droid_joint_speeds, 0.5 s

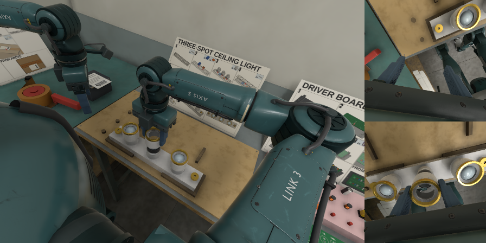R joints 95 17 -92 111 -86 88 -86, 354 -1 119, 0 0 -100, -1 -100 0, 53. L joints 112 63 -98 135 -75 91 -146, 314 219 171, 0 0 -100, -60 -80 0, 80. Torso joints 304. Base. Camera 87 -194 512, 66 28 -70, 49 -86 13

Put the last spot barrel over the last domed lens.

[-0.03, 0.00, -0.03, 0.00, -0.04, -0.02, 0.00, 0.61, 0.00, 0.00, 0.00, 0.00, 0.00, 0.00, 0.00, 0.27, 0.000, 0.000, 0.000, 0.000]
